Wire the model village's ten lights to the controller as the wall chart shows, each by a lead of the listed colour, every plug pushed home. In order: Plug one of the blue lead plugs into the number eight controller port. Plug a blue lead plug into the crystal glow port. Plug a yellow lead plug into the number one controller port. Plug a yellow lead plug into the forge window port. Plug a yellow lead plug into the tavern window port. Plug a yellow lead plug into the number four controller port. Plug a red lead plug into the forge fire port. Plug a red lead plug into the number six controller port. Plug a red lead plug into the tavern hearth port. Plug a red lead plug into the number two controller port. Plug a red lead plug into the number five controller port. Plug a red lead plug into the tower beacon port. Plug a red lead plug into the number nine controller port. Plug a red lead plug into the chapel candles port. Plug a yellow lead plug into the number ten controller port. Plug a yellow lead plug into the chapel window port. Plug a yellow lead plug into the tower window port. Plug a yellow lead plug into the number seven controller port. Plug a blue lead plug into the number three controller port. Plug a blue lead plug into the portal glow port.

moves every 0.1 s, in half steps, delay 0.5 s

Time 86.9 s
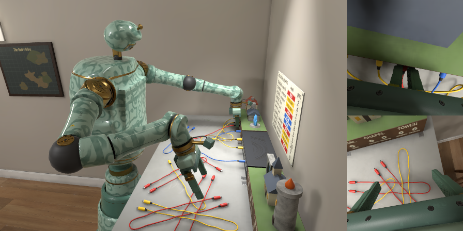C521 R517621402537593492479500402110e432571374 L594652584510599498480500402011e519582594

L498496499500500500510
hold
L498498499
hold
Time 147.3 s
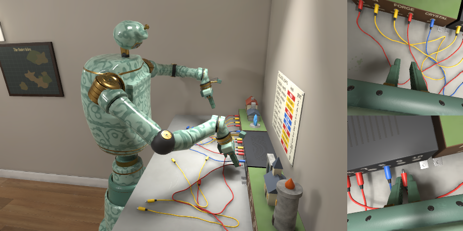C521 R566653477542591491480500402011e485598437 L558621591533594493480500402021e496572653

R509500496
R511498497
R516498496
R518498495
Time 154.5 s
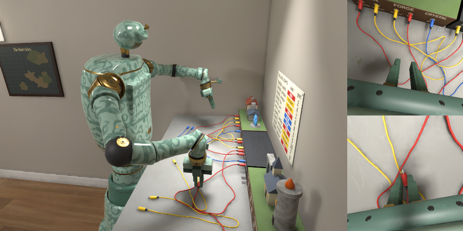C521 R518654446503599512597500475011e454588405 L558621591533594493480500402021e496572653

R550494462501576498500
R550494462501576498500
R552496462500578500500
R552500460498576499500
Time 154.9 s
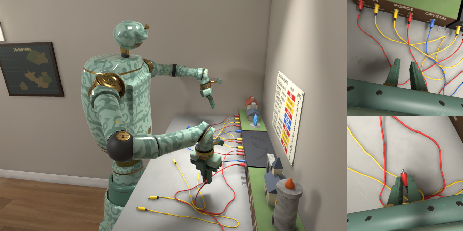C521 R527646439508599509574500433011e457583403 L558621591533594493480500402021e496572653

R556512463499566498500
R556524470499552498500
R549534480498530499500
R536536489
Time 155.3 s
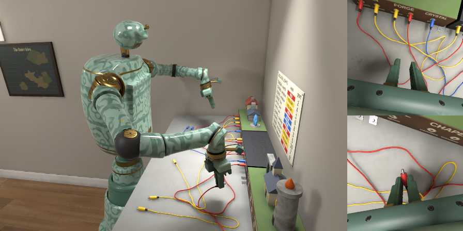C521 R538645430511599504526501403011e462583406 L558621591533594493480500402021e496572653

R519524497
hold
hold
hold
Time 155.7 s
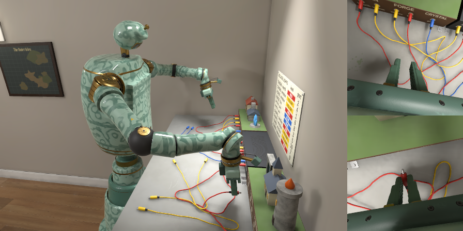C521 R550649423511599498481500402011e472584412 L558621591533594493480500402021e496572653

R507500498
R516500496
R516498496
R511498499
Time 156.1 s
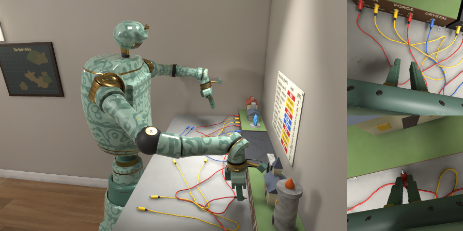C521 R554653422512599497480500402011e476586417 L558621591533594493480500402021e496572653

R509500498
R509500496
R513500497501500498500
R516500496
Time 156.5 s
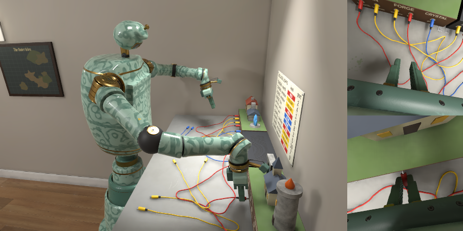C521 R556653422512599497480500402011e478586418 L558621591533594493480500402021e496572653

R520500495
R522500494
R518500495
hold
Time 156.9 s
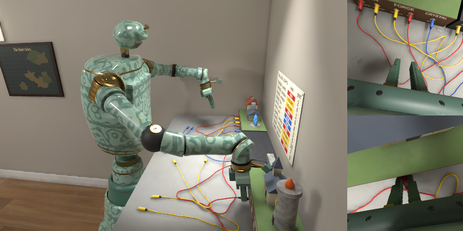C521 R558653422511599497480500402011e480585420 L558621591534594493480500402021e496572653

R507500496
R501500498
R498500499
hold
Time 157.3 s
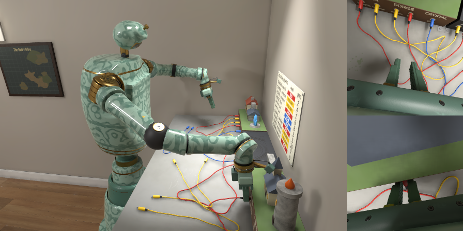C521 R559653421510599498480500402011e483585423 L558620591534594493480500402021e496572653

hold
R500498500500500500510
hold
hold
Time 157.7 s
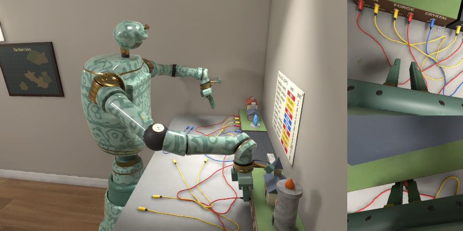C521 R559653421512599498480500402011e482585422 L558621591533594493480500402021e496572653

hold
R496496501
R488470505500498500500
R479446515501494498500
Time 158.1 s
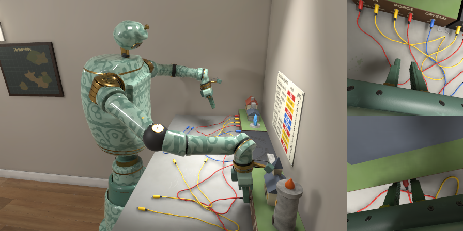C521 R559653421512599498480500402021e481585421 L558621591533594493480500402021e496572653

R470452550500476494500
R464476588498458491500
R462496608499446489500
R463506614501444488500
R463510614503444488500
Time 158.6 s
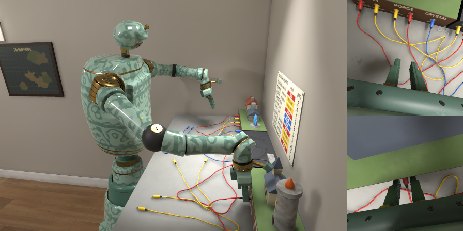C521 R558650422512599498480500402021e480585420 L558621591533594493480500402021e496572653

R463510614505442489500
R465510613507442489500
R464508615507444489500e501518511
R464508615509444490500
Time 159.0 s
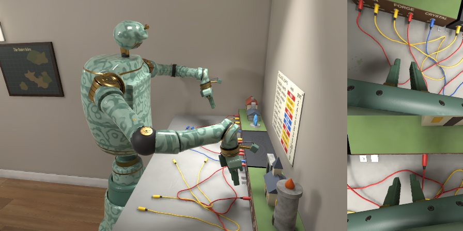C521 R552644438519598501507499400021e473585413 L558621591533594493480500402021e496572653

R463508612509444490500
R464508608510446492500
R466508601510450494500
R474506580510460494500
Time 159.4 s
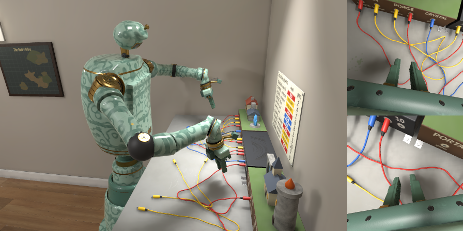C521 R544646462525596513547500412021e470590414 L558621591533594493480500402021e496572653

R482504557507470496500
R490502530504484499500
hold
hold
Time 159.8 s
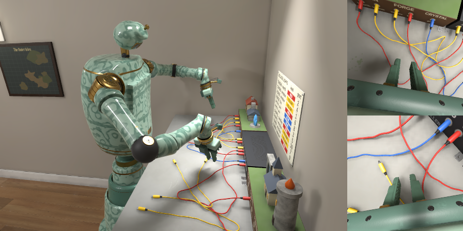C521 R536648486523593529579500438021e472595419 L558621591533594493480500402021e496572653

hold
R499520502
R499538504500502500500
R501542504
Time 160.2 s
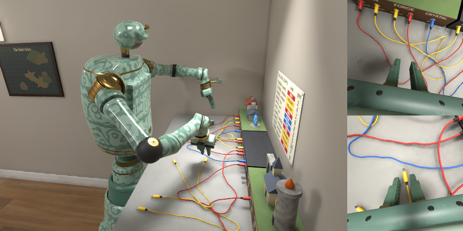C521 R532649499518591538591500458021e474598423 L558621591533594493480500402021e496572653

R499536502
R500526500
R498518499
R498510499
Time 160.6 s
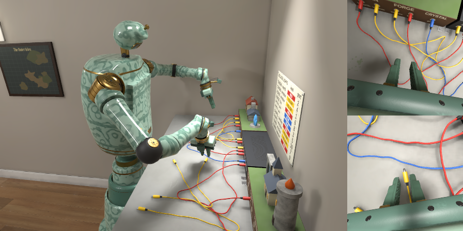C521 R532652499517591539591501458021e474599424 L558621591533594493480500402021e496572653

hold
R500500500
R500500500500502500479
hold
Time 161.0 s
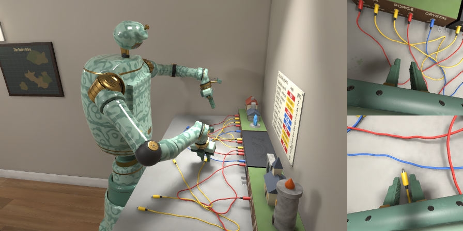C521 R532659500518591538590500457021e473602426 L558621591533594493480500402021e496572653

hold
hold
hold
hold
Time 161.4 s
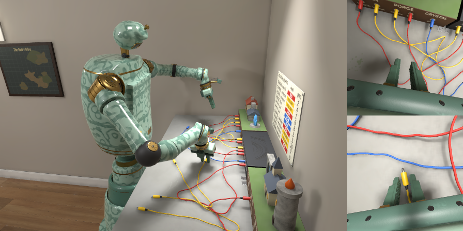C521 R532660500518591538590500457019e472603426 L558621591533594493480500402021e496572653

R500468500
R503436497500506500500
R521430477500530500500
R537444454500558500500
R546466444500572500500
R547484440500576500500
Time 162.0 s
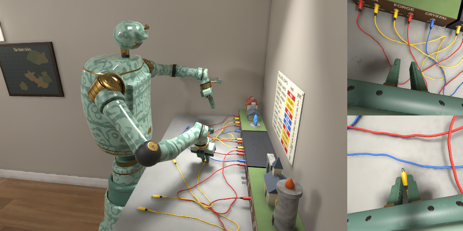C521 R532659500518591538590501456011e472603426 L558621591533594493480500402021e496572653

R547492440501578498500
R549494441499576498500
R549496441498578499500
R549498443500576500500
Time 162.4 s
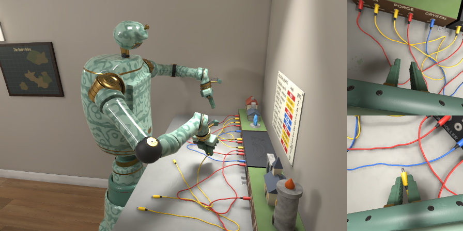C521 R538646493528591531573500432011e474597422 L558621591533594493480500402021e496572653

R551510450500564500500
R553526457498550499500
R547536471499530498500
R535536487
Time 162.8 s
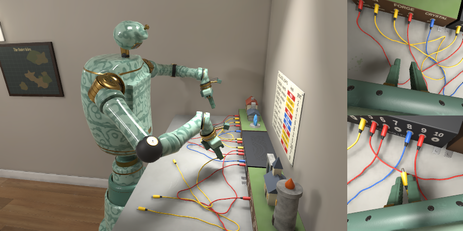C521 R548645480541591511525500403011e474596422 L558621591533594493480500402021e496572653

R518522497
R504508499500498500500
hold
hold
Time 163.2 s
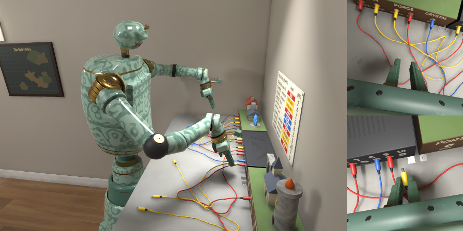C521 R560648470541591492481500402011e480597428 L558621591533594493480500402021e496572653

R506500502
R514500502
R515498500
R511498499
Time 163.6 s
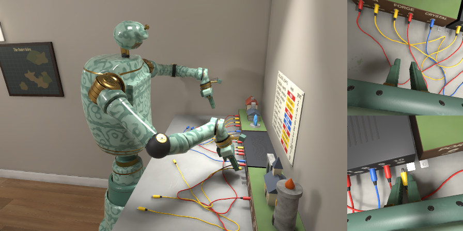C521 R563652469542590491480500402011e481598431 L558621591533594493480500402021e496572653

R509498498
R509498498
R513498497
R516498496
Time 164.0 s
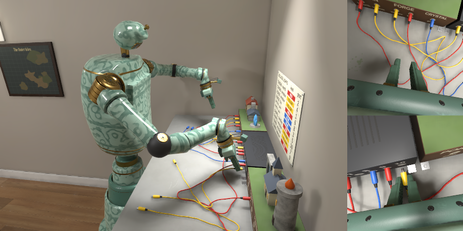C521 R565653469541591491480500402011e482598433 L558621591533594493480500402021e496572653

R518498497
R520500495
R520500495
hold
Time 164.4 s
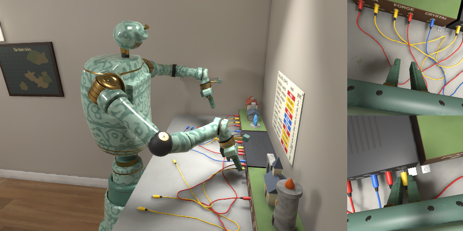C521 R567653468541591491480500402011e483598434 L558621591534594493480500402021e496572653

R504498499
R498498499
R496498501
hold
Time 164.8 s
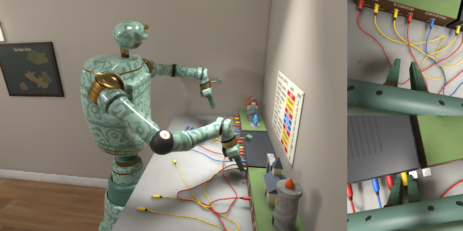C521 R569653468540591492480500402011e485597435 L558620591534594493480500402021e496572653

hold
hold
R498498501500500500510
hold
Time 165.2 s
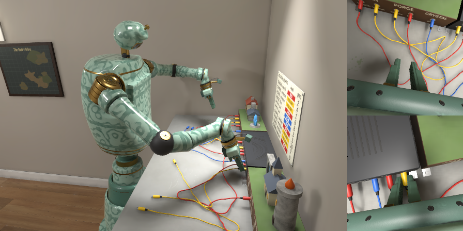C521 R569653468541591491480500402011e484597435 L558621591533594493480500402021e496572653

hold
hold
R496496501
R486470505500498500500
R471446509500490500500
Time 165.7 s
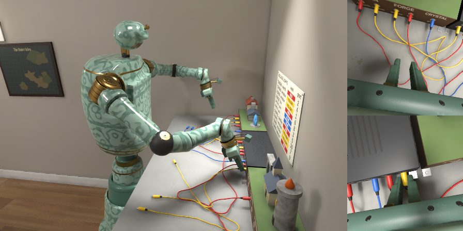C521 R569653468541591491480500402021e484598435 L558621591533594493480500402021e496572653

R445454518500466500500
R421476530500440500500
R409494535500428500500
R407504537499424502500
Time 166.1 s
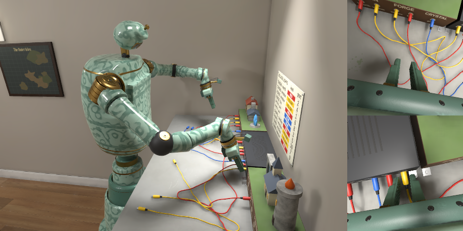C521 R568652468541591491480500402021e484598434 L558621591533594493480500402021e496572653

R409508537499424502500
R409508537499424502500
R409508537501422502500
R409510537501422502500
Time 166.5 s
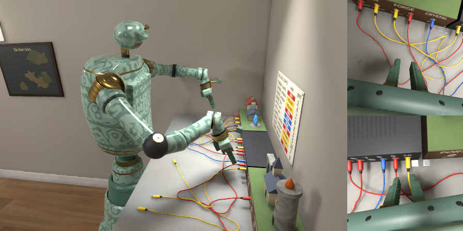C521 R557644472543590502504500400021e478596425 L558621591533594493480500402021e496572653

R409508537500424500500
R408508539500424500500
R408508539501424502500
R409508537501424502500
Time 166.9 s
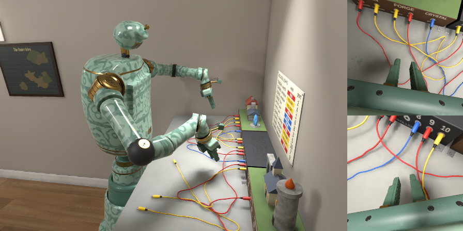C521 R538645480536591523556499417021e467596416 L558621591533594493480500402021e496572653

R411508536499424502500
R418506534499430502500
R432504529499444502500
R451504520500458500500
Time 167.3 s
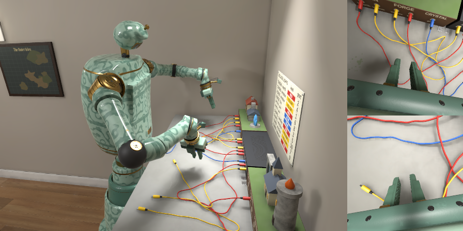C521 R518646488518591538592499460021e462595412 L558621591533594493480500402021e496572653

R475502510500476500500
R491500504
hold
hold
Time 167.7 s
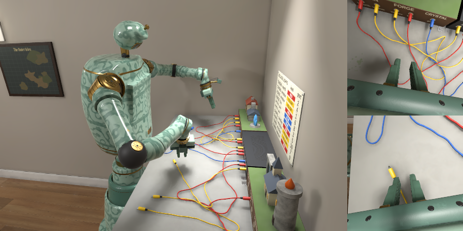C521 R500648496495591542599500513021e462595412 L558621591533594493480500402021e496572653

R498520501
R497540503500502500500
R497544503
R498536501
